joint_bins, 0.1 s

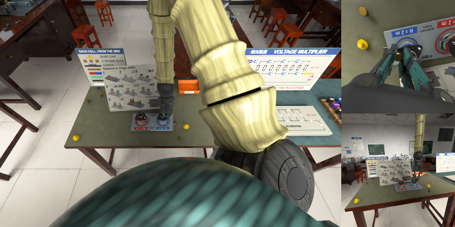R joints 125 13 -10 122 25 -2 25, 548 -362 88, -1 0 -100, 91 42 -1, 16. Torso joints 808. Base. Head -38 54. Camera 108 -46 833, 47 -36 -81, -62 -79 0

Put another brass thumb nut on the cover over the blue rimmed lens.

127 128 128 127 128 128 128 1 128 128 128 128 128 128
